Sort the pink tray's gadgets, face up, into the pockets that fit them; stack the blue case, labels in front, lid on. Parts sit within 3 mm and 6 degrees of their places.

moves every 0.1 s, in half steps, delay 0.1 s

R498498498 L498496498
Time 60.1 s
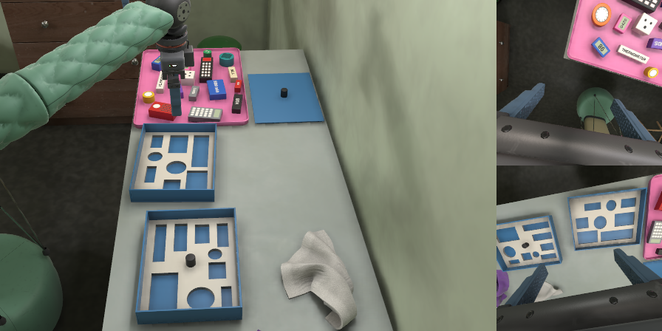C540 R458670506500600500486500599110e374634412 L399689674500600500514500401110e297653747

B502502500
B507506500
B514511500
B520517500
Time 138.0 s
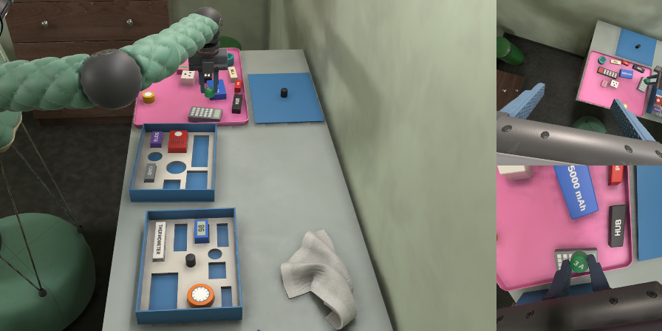C540 R470723594500600501600500507028e427642477 L414626701543590506514500401110e312639774

R508498368e456520408
R508498366e450522406
R508498368e448524412
R510496367e444524416
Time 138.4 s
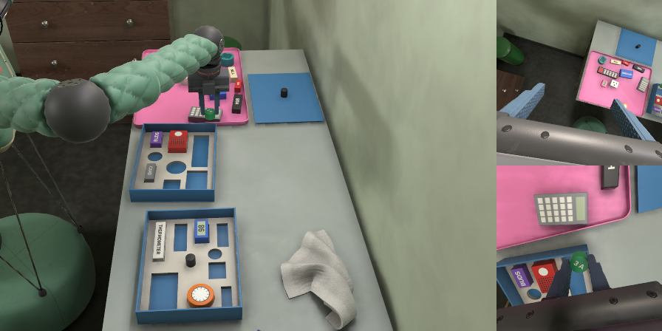C540 R472723566500600500600500507028e415645454 L413626702543590506514500401110e312639774

R510496367e443522422
R509498372e443524428
R509498370e443526434
R508498368e441530436
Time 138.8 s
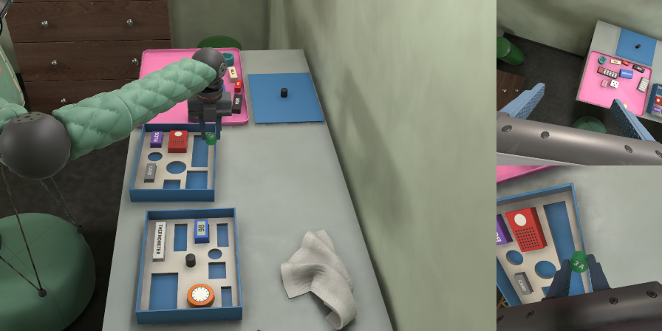C540 R474723537500600501600500507028e401650434 L413626701543590506514500401110e312639774

R509498370e442528442
R508498368e444524450
R509498370e446526454
R510496367e448530458
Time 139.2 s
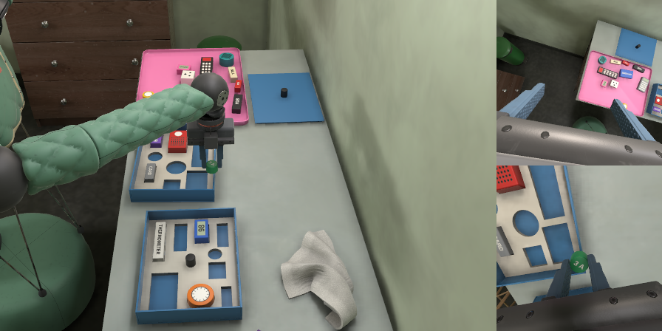C540 R476723508500600501600500507028e386656420 L413626701543590506514500401110e312639774

R509496372e450524464
R509498372e455520470
R509498378
R507500386
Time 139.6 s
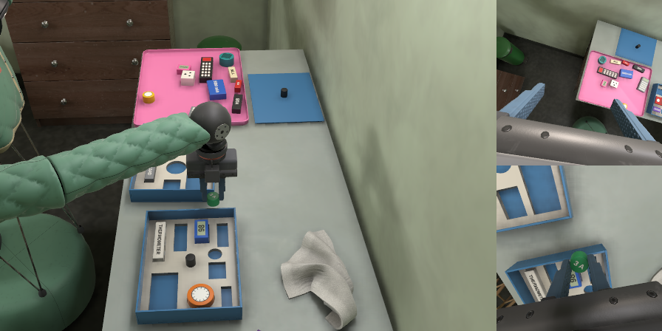C540 R479723479500600501600500507028e372662410 L413626701543590506514500401110e312639774

R506500402
R505502424
R504504446
R501504468
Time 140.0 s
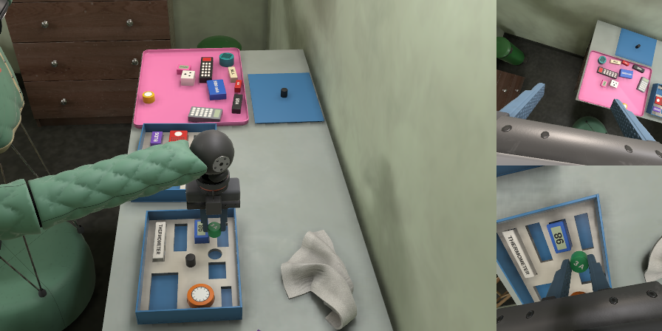C540 R481724456500600501600500507028e364667405 L414626701543590506514500401110e312639774

R499502484
hold
hold
hold
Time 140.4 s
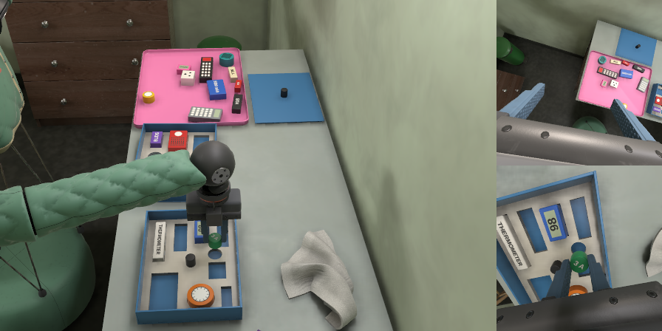C540 R481726452500600500600500507028e363668405 L414626701543590506514500401110e312639774

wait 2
R496494506e514492507
Re512486507
R498494504
R498496502
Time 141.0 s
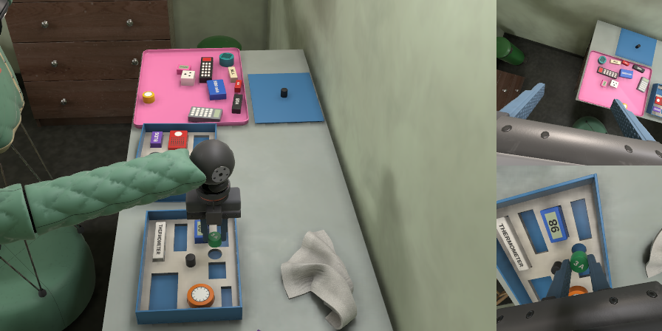C540 R481726452500600500600500507028e363667405 L414626701543590506514500401110e312639774

hold
hold
R498504502
R498516502
R498524500
